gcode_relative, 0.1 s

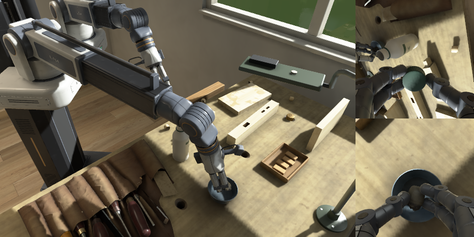R 699 -525 61, 35 2 -94, 4 -100 -1, 14, tips 0 -15 145, 12 15 146, -12 17 147. L 504 -276 194, 39 -38 -84, -30 81 -51, 26, tips 0 23 146, 12 -19 147, -12 -21 147. Camera 599 -995 680, -5 77 -64, 100 7 0

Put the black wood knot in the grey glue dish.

T1 G91 G1 X0.6 Y-0.1 Z-7.3 A0.0 B0.0 C0.0 S0.0
T2 G91 G1 X0.0 Y0.0 Z0.0 A0.0 B0.0 C0.0 S10.8
